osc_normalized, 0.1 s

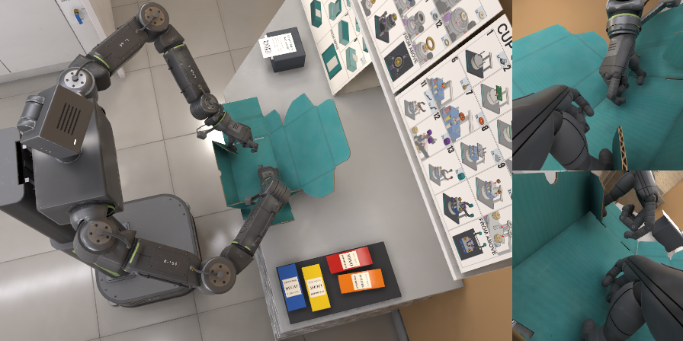R 524 -53 0, 1 -4 -100, 3 100 -4, 30, tips 13 10 91, 13 68 90, 5 37 62, -8 33 56, -18 33 50. L 483 59 35, 9 -38 -92, -87 42 -26, 31, tips 12 -10 91, 13 -70 92, 5 -37 63, -8 -34 56, -18 -33 50. Base. Camera 395 -561 1534, 7 34 -94, 97 -23 -1

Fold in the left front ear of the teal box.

[0.000, 0.000, 0.000, 0.000, 0.000, 0.000, 0.02, 0.001, -0.006, -0.004, 0.000, 0.000, 0.000, 0.000, 0.000, 0.000, 0.000, 0.000, 0.000, 0.000, 0.000, 0.000, 0.000, 0.002, 0.002, 0.001, 0.001, -0.004, 0.23, 0.008, -0.002, -0.001, 0.000, 0.000, 0.000, 0.000, 0.000, 0.000, 0.000, 0.000, 0.000, 0.000, 0.000, 0.000, 0.000, 0.000, 0.000]
